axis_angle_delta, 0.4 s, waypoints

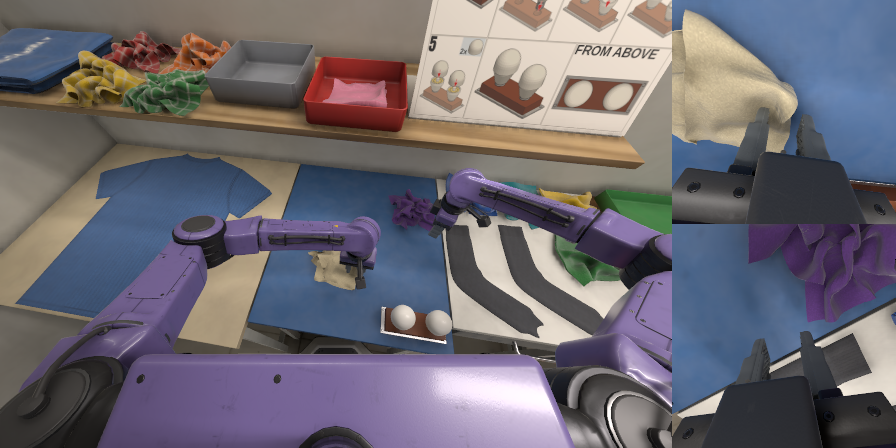R 502 -327 67, 0 0 -100, 86 -51 0, 34. L 379 -61 30, 0 -1 -100, -19 -98 1, 31. Base. Head 0 57. Camera 120 0 695, 54 0 -84, 0 -100 0

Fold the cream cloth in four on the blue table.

right position: 0.0 0.0 0.0; rotation: -0.50 -0.12 0.86 0.9; gripper: 2.6
left position: -0.1 -0.7 1.6; rotation: 0.45 -0.47 0.76 0.3
base: 0.0 0.0 0.0
head: 0.1 0.0
